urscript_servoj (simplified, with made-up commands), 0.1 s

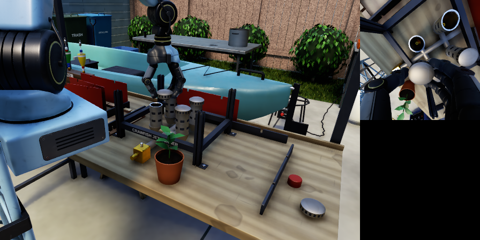R joints -50 24 -45 131 29 34 6, 529 85 225, 2 -2 -100, 92 -38 2, 58, tips 0 -39 176, 30 31 177, 0 43 179, -30 32 177. Torso joints 670. Base. Camera -96 -614 544, 65 63 -42, 71 -71 3
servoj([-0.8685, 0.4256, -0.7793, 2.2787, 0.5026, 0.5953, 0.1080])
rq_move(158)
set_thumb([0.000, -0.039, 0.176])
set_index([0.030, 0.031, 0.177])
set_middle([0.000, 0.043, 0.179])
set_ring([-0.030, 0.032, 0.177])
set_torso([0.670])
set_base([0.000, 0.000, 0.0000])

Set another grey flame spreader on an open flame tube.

servoj([-0.8874, 0.4666, -0.7198, 2.2545, 0.5460, 0.5747, 0.1350])
rq_move(183)
set_thumb([0.000, -0.026, 0.173])
set_index([0.030, 0.029, 0.177])
set_middle([0.000, 0.027, 0.176])
set_ring([-0.030, 0.029, 0.177])
set_base([0.000, 0.000, -0.0002])
